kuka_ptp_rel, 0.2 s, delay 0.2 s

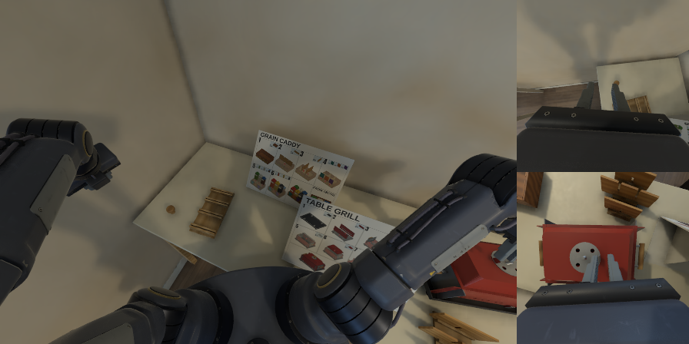R joints 52 38 -45 57 5 78 -74, 115 -738 225, -36 5 -93, 17 99 -1, 17. L joints 65 -28 49 113 -18 52 -142, 366 360 421, 36 41 -84, 75 -66 0, 32. Torso joints 582. Base. Camera 47 -12 790, 63 -7 -77, -11 -99 0

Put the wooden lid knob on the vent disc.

R: PTP_REL {A1 -7.90, A2 -6.46, A3 -1.16, A4 7.99, A5 -9.02, A6 -4.85, A7 -5.24}
L: PTP_REL {A1 2.61, A2 6.66, A3 6.31, A4 -2.58, A5 -4.58, A6 2.61, A7 3.42}
L: GRIP(36.4)
